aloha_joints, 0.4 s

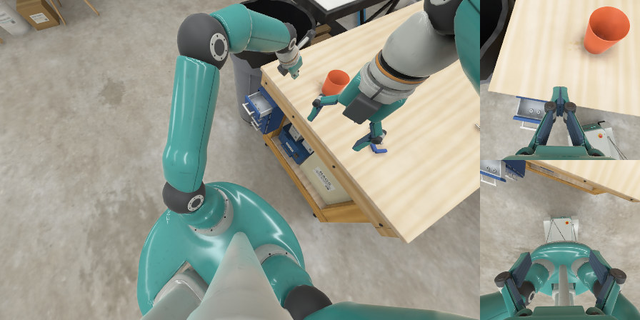R joints -46 22 80 -14 93 47, 372 7 1180, 0 0 -100, 0 -100 0, 96. L joints 3 37 81 -20 28 -7, 687 247 982, 56 -10 -82, -21 -98 -2, 0. Torso joints 528. Camera 103 37 1479, 27 24 -93, 66 -75 0
[0.050, 0.641, 1.419, -0.346, 0.492, -0.121, 0.00, -0.794, 0.383, 1.392, -0.242, 1.620, 0.813, 1.00, 0.528]

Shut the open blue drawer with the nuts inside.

[0.204, 0.573, 1.549, -0.251, 0.540, -0.363, 0.00, -0.795, 0.383, 1.392, -0.242, 1.620, 0.814, 1.00, 0.528]
